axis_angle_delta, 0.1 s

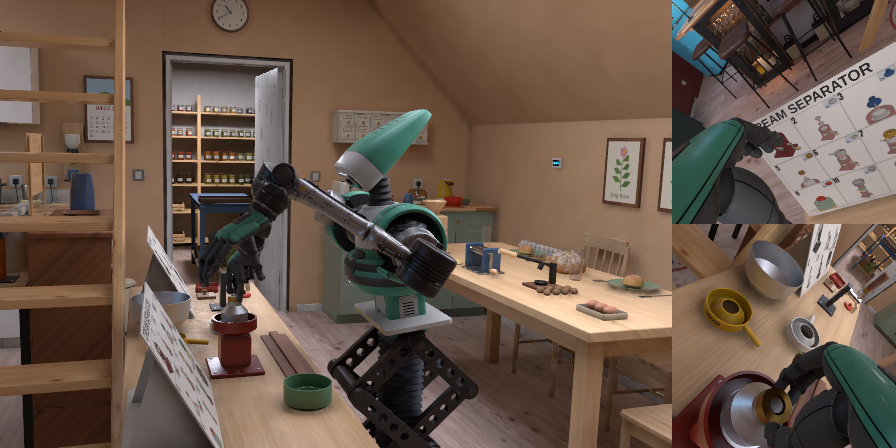R 434 4 198, 0 1 -100, 20 -98 -1, 26, tips 15 27 124, 23 71 126, 5 65 124, -10 43 55, -22 42 51. L 488 392 329, 0 0 -100, -98 -20 0, 96, tips 15 12 123, 21 -106 124, 4 -106 125, -13 -107 122, -28 -104 102. Base. Camera 627 1655 598, -26 -96 -12, -96 26 2

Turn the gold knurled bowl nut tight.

right position: 0.5 0.1 0.0; rotation: 0.00 0.00 -1.00 3.5; gripper: 1.1; thumb: 0.7 2.6 -0.9; index: -0.2 -1.8 -0.5; middle: 0.1 -0.7 -0.3; ring: 0.0 0.0 0.0; little: 0.1 -0.1 0.1
left position: 0.1 0.0 -0.1; rotation: -0.09 0.99 -0.12 0.1
base: 0.0 0.0 0.0
